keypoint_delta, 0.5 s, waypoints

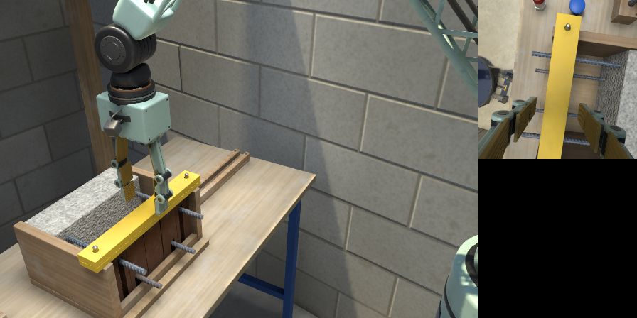R -211 572 821, -1 100 1, -87 -2 50, 80. Camera 814, 0 50 86, 100 1 0

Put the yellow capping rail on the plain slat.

R546418482433516526441461523
